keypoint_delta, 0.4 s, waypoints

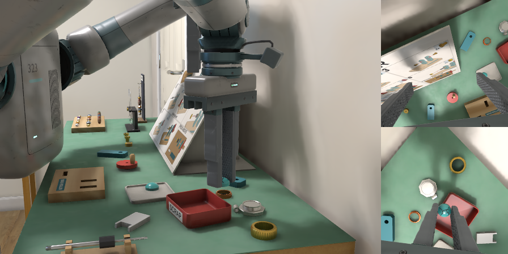R 51 209 644, 1 100 0, -68 0 -74, 25. L 8 40 912, 0 100 0, -5 0 -100, 128. Camera 275, 0 19 98, 100 0 0

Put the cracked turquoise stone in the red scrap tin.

R463509491497500493500500507 L500500500500500500500500500
